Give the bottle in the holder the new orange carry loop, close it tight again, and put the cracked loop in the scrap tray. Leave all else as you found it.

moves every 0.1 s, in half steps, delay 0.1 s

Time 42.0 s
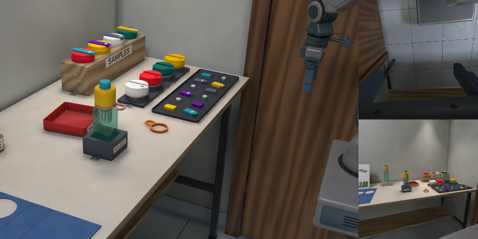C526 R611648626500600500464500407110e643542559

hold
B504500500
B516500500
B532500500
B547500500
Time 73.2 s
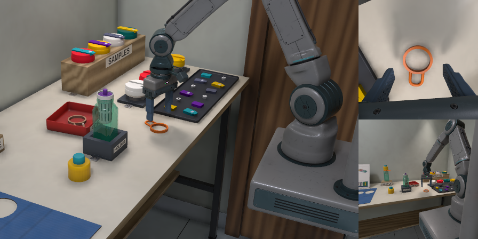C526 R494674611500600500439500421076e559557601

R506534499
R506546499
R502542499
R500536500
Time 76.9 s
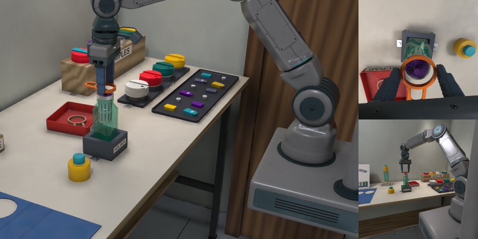C526 R457637573500600500478500402057e542564589

hold
R500508500
R499516503
R499522503
R501522502
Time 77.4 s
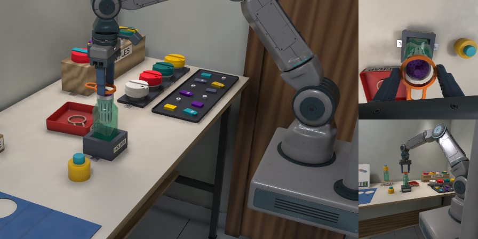C526 R457639573500600500478500402057e542564589

R502522499
R500524500
R500528500
R500530500
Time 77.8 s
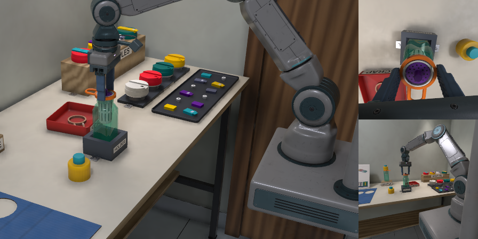C526 R457643573500600500478500402057e541565590

R500528500
R500522500
R500514500
hold
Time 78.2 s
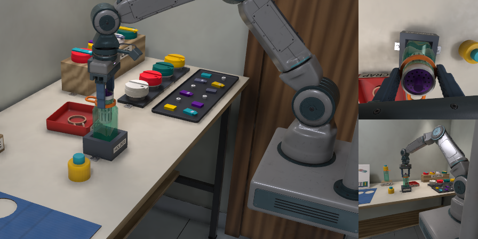C526 R457649573500600500478500402057e540566590

hold
R500500500500500500520
hold
hold
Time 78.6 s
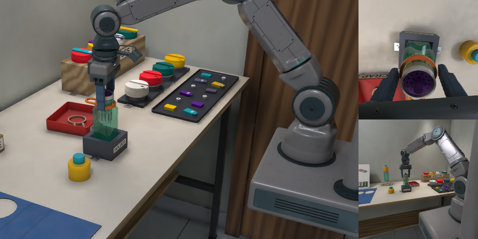C526 R457649573500600500478500402076e540567590

hold
R500498500
R500488500
R500474500
R500450500500498500500
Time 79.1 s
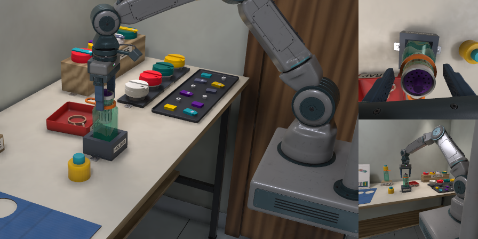C526 R457648573500600500478500402077e540566590

R499432498500488500500
R495430487500454500500
R491448473500416500500
R484482456500392500500e477522509
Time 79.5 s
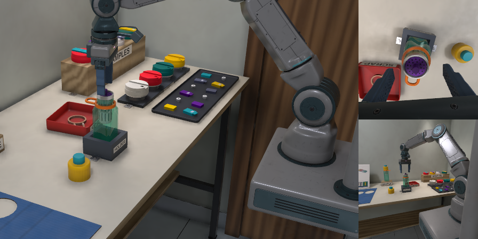C526 R457636572500600500498500400077e542565589

R481508448500384500500
R480528447500382500500
R482534450498380501500
R484538454498380501500
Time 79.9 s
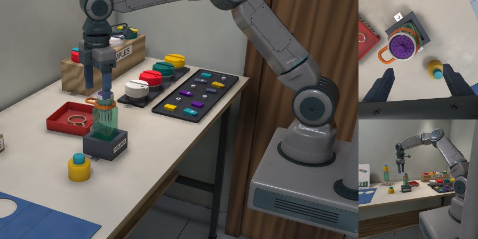C526 R453638562500600500570500428077e536570590

R485538458499380503500
R486540460499380503500e466542509
R487540461499380503500e467544510
R488542463500382500500e464548505
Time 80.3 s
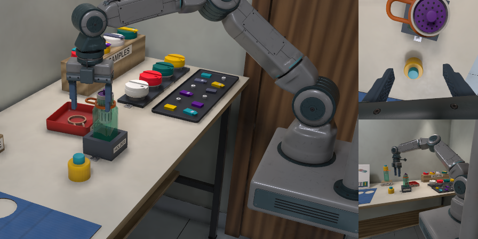C526 R450645553500600500600500503077e529577591

R487544461500382500500
R487546461498380501500
R486548464499380503500
R488550463499380503500
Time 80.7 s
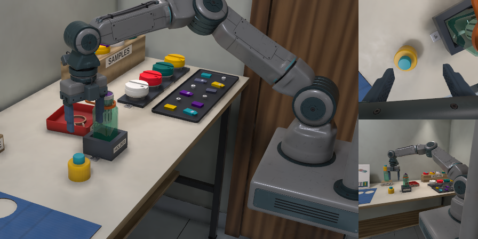C526 R447654546501600500566500575077e522587591

R488554463499384503500
R489554469498396501500e472552496
R491548477500416500500e480546498
R496530489500450500500
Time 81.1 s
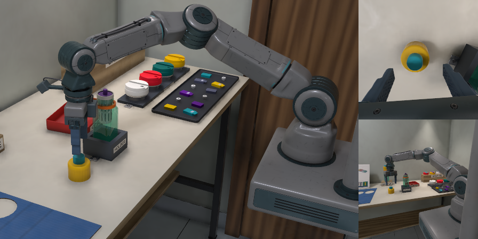C526 R444665539500600500496500600077e516597589

hold
hold
R500498500
R500500500500500500500
hold
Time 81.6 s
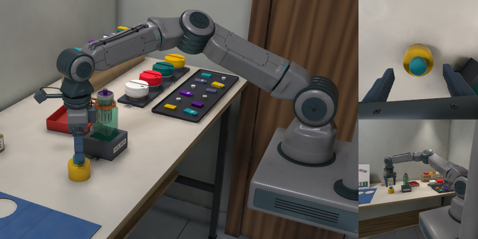C526 R444668538500600500481500598077e515600589

hold
R502522499
R502546499
R500568500
R500572500
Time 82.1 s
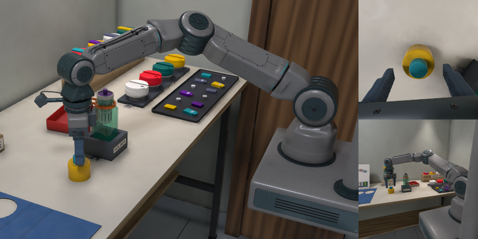C526 R444672538500600500481500598077e514602589

R500562500
R500542500
R501522502
R502508499
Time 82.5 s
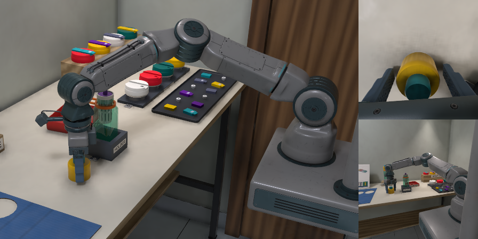C526 R444684538501600500481500598077e512607589

hold
hold
hold
R500498500500500500460
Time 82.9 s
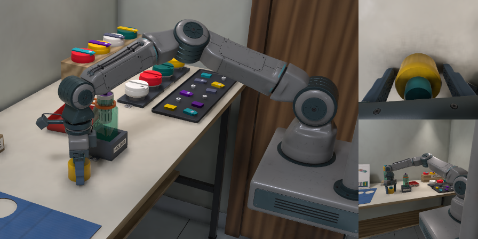C526 R444685538500600500481500598077e512607590

R500498500500500500460
R500500500500500500460
R500500500500500500490
R500498500500500500490
R500484500500500500490
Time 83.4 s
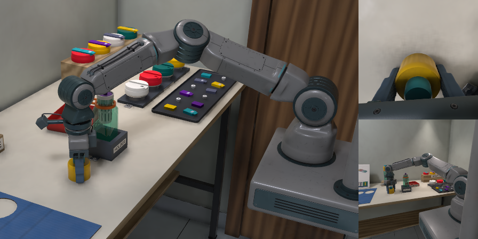C526 R444685538500600500481500598057e512607589

R500468500e505490504
R501442502e510478506
R502422508500498500500e515466505
R505402516500496500500e523454507
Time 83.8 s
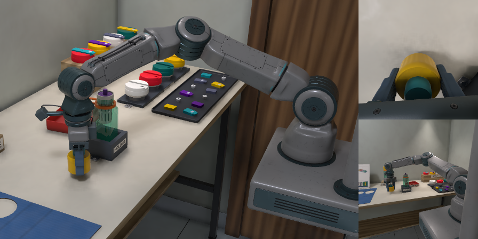C526 R444677538500600500481500598057e513605590

R508394525500494500500e526452513
R513394534500494500500e530452520
R516398544500494500500
R520404553500494500500
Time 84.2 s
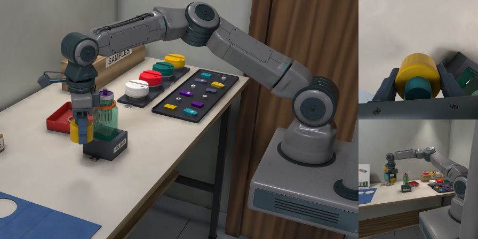C526 R446656544500600500477500597057e518596592

R520408562500494500500
R524416569500494500500
R526424575500494500500
R528438583502494499500
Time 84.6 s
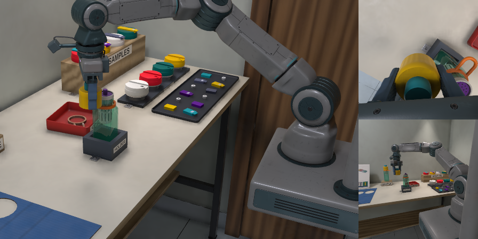C526 R451639556499600500473500596057e526586599

R529454585e541478550
R524486572499496498500
R517514553
R509534527
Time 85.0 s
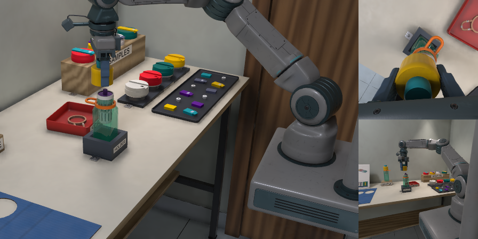C526 R456632572500600500470500595057e534581609

R504536507
R502524499
hold
hold
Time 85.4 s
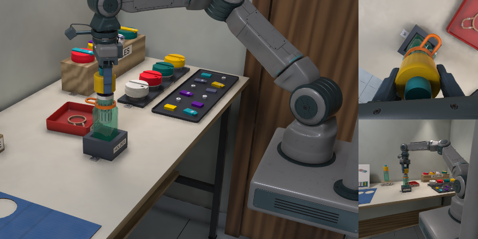C526 R457638573500600500470500595057e535582612

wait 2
R501508502
R501516502
R501526502
R501528502
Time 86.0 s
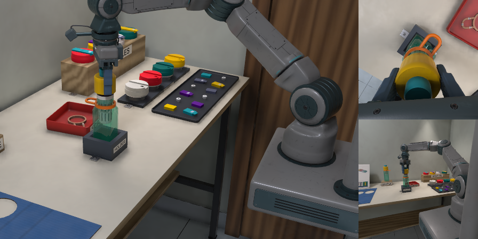C526 R457639574500600500470500595057e535583613

R501528502
R500524500
R500516500
hold
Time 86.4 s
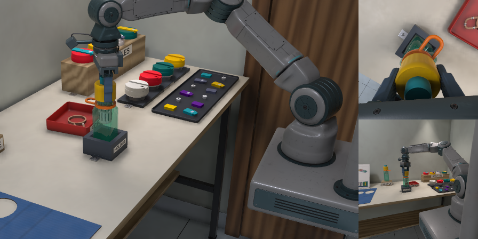C526 R457644574500600500470501595057e535584614

R501502502500498500500
hold
hold
R500502500500514500500
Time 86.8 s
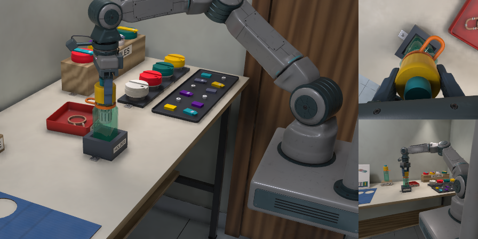C526 R457645574500600500469500595057e535584614

R500502500500530500500
R500502500500556500500
R501502502500576500500e506484490
R501502502502596499500
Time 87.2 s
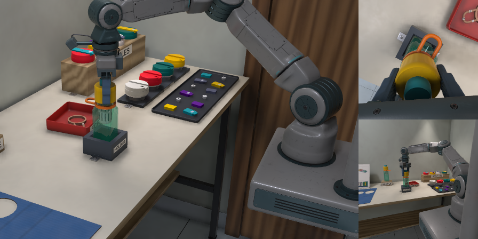C526 R457645574500600500488500599057e535583613

R501504502501610497500
R501504502501618497500
R501504502501620497500e506476475
R501504502501620497500
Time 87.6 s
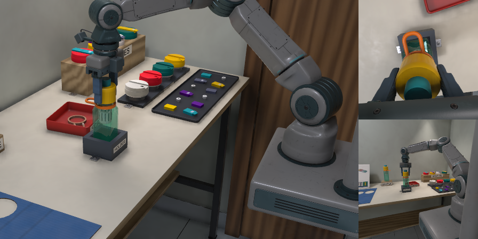C526 R457645573499600500556500583057e537578609

R501504502499620498500
R501504502498620497500
R501504502498620497500
R501504502498620497500e505486474
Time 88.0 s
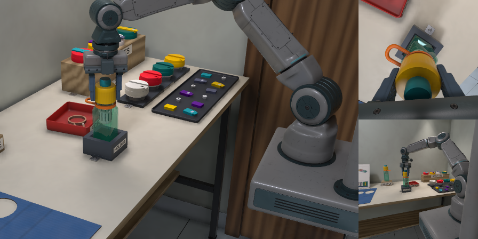C526 R457645573499600501599501516057e539573603

R504504502498620497500
R504504502498622497500
R503504501498622497500
R503504501496620498500
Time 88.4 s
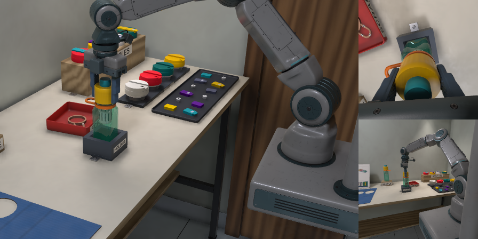C526 R457645573499600501579502438057e540569596

R503504501496620498500e501490478
R503504501496620498500
R503504501496620498500
R504506500497620499500
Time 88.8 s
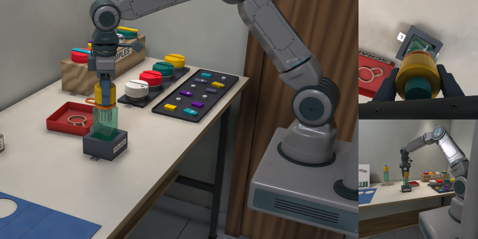C526 R457645574499600502508502400057e540566591

R504506500497620499500
R504506500497620499500
R504506500497620499500e503494482
R502506499497620499500
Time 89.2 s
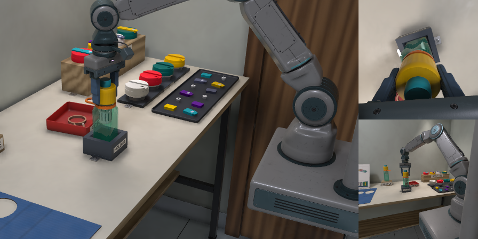C526 R457646574500600502433501426057e541564584

R502506499498620501500
R502506499498620501500
R502506499498620501500
R502506499498620501500
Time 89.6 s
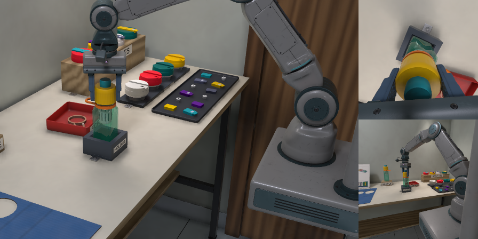C526 R457646574501600501400501499057e541563580

R502506499498620501500
R502506499500620500500
R500506500500616500500e502498480
R500506500500600500500
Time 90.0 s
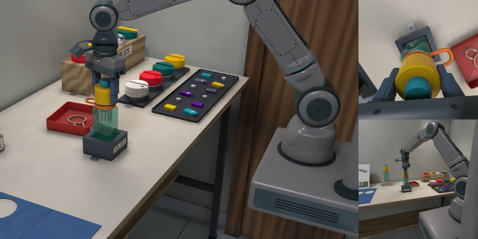C526 R457646574501600500431500572057e541563574

R500506500500580500500
R500506500500548500500
hold
hold
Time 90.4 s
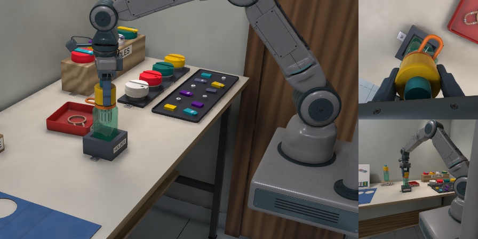C526 R457646573500600500480500598057e541563571

hold
R500506500500500500519
hold
hold
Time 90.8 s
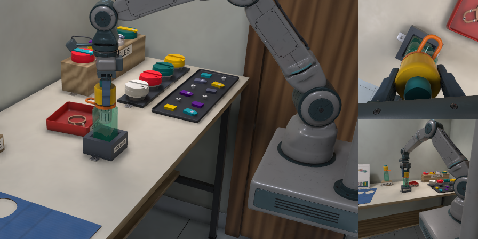C526 R457646573500600500482500598072e541563571

hold
R500498500500482500500
R500498500500450500500
R500498500501418502500
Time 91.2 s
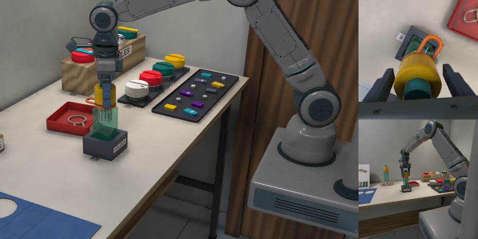C526 R457647573500600500478500598076e541563571

R500500500499394503500
R500500500498384501500
R500500500500380500500
R500498500500380500500e498504532
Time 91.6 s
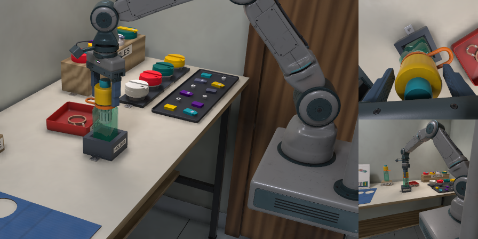C526 R457646574500600500423500564076e541563575

R500498500500378500500
R499500503498378501500
R500500500498380501500
R501500497498380501500
